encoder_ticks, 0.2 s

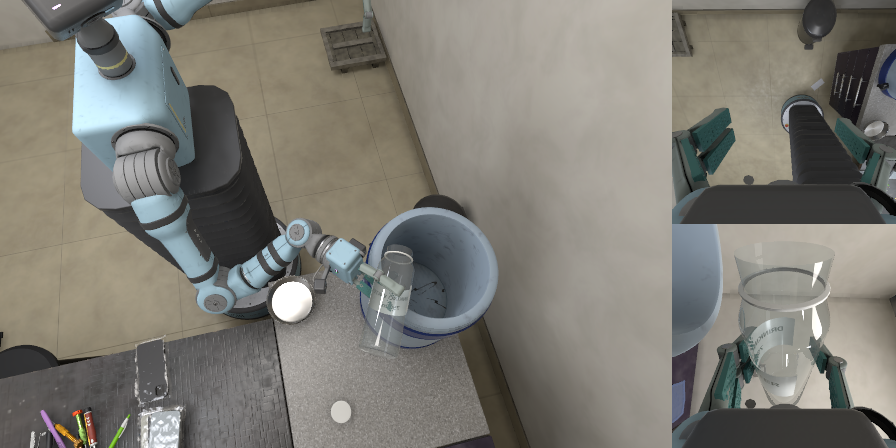R joints 4 35 120 -49 -67 -29, 444 -503 1256, 62 -76 17, -8 15 99, 66. L joints 105 0 3 0 -108 0, 552 212 1276, 0 0 -100, 0 -100 0, 120. Torso joints 493. Camera 304 -638 2002, 8 37 -92, 98 -22 0
2096,2448,3409,1494,1280,1723,66,3238,2048,2078,2048,825,2048,120,493

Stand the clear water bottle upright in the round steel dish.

2044,2449,3469,1494,1231,1821,60,3241,2048,2073,2048,827,2048,120,493
